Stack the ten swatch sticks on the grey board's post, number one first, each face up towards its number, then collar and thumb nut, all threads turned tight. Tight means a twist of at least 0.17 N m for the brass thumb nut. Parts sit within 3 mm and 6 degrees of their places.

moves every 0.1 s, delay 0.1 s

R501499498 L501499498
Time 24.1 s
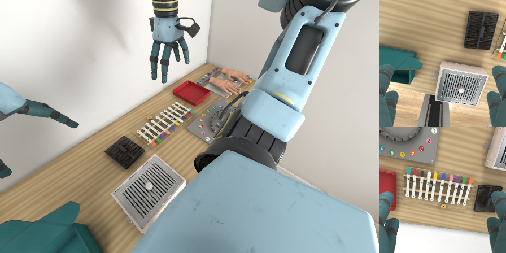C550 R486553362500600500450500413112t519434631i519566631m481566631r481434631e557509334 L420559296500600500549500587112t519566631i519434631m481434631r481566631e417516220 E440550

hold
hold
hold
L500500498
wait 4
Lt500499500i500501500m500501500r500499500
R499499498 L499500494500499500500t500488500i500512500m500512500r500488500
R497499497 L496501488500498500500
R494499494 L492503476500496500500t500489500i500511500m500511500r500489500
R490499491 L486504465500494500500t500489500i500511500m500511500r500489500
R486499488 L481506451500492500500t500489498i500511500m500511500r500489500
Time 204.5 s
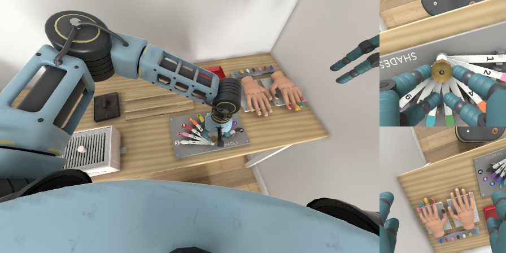C563 R596551312500600500401500511112t519434631i519566631m481566631r481434631e609499236 L523621309500600500400500507021t519517631i519480631m481491628r481509628e451541317 E506563

L496499499500484500500t500505500i500495500m500496500r500504500
L494499499500468500500r500504500
L491500497500451500500t500502500i500499500m500493501r500507501
L489500496500437500500m500492502r500508502
L489500493500430500500m500492502r500508502
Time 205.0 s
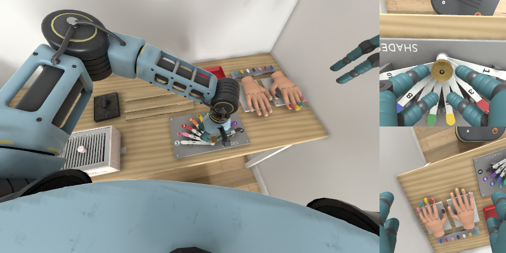C563 R596551312500600500401500511112t519434631i519566631m481566631r481434631e609499236 L521621308500600500408500462030t519522631i519476631m481485629r481515629e449541318 E506563

L490499492500426500500m500494502r500507502e496494500
L492499490500424501500t500500501m500496502
L494499489500423501500m500497501
L496500487500423500500
L498500487500423500500
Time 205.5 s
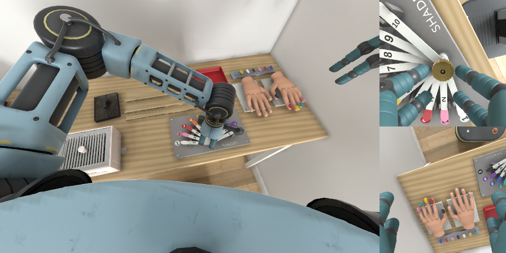C563 R596551312500600500401500511112t519434631i519566631m481566631r481434631e609499236 L518621305500600500484500401029t519522631i519477631m481478631r481522631e448540318 E506563

L501500487500423500500
L503499487500423500500
L506499489500423500500
L508499490500423500500
L509500492500423500500e513498498
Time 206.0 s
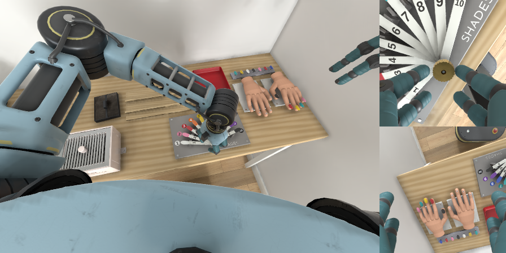C563 R596551312500600500401500511112t519434631i519566631m481566631r481434631e609499236 L520621300500600500577500436029t519522632i519477631m481478631r481522631e450540317 E506563

L510500495500423500500e513499498
L511500497500423500500
L511499499500424500500
L511499502500424500500
L510499505500423500500
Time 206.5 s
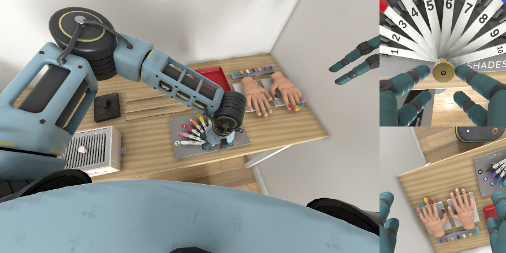C563 R596552312500600500401500511112t519434631i519566631m481566631r481434631e609499236 L524622299500600500597500524029t519522632i519477631m481478631r481522631e454540317 E506563

L509500507500423500500
L507500508500423500500
L505499510500423500500
L502499511500423500500e503496499
L499499512500423500500e502495499
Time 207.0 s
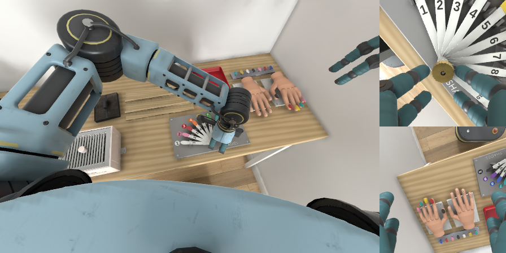C563 R596552312500600500401500511112t519434631i519566631m481566631r481434631e609499236 L527622303500600500529500596029t519522632i519477631m481478631r481522631e456541316 E506563

L497500511500424500500e498495500
L495500510500424500500
L493500509500426500500
L491500508500430501500
L492499505500444500500
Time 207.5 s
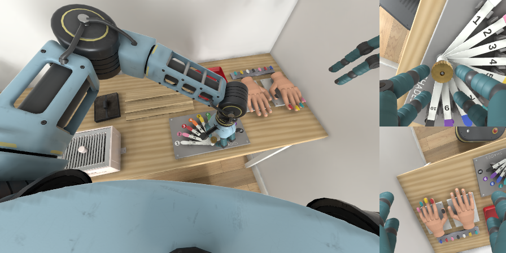C563 R596552312500600500401500511112t519434631i519566631m481566631r481434631e609499236 L526622307500600500433500575029t519522632i519477631m481478631r481522631e456539316 E506563

L494499503500459500500
L496499501500476500500
hold
L498500500500495500500
hold
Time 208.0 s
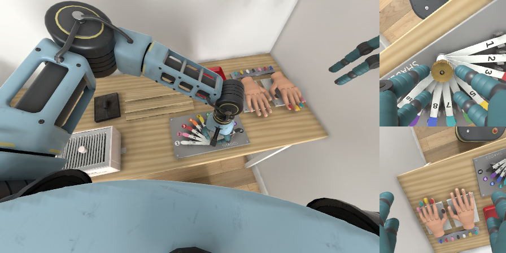C563 R596552312500600500401500511112t519434631i519566631m481566631r481434631e609499236 L525622308500600500407500537029t519522632i519477631m481478631r481522631e454538317 E506563

hold
hold
L499499499500501500500t500494499i500506499m500505500r500496500
L500499498500503500500
L500499498500508500500r500496500
L501499497500517500500t500499500i500502500m500501500r500499500
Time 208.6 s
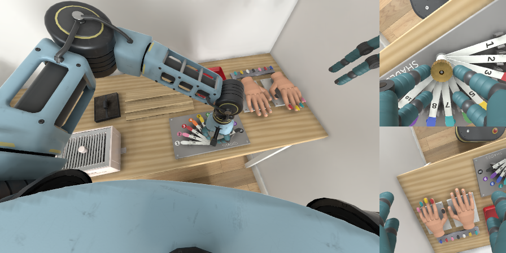C563 R596552312500600500401500511112t519434631i519566631m481566631r481434631e609499236 L525622308500600500407500538023t519518631i519480631m481481631r481519631e454538317 E506563

L503500496500533500500t500490497i500515495m500513495r500487495
L506500494500550500500t500482492i500528487m500525488r500475488
L507500492500564500500t500479490i500532483m500529484r500471485
L506499489500573499500t500483492i500528486m500517491r500483491
L504499487500577499500t500484494i500525489m500511495r500489495
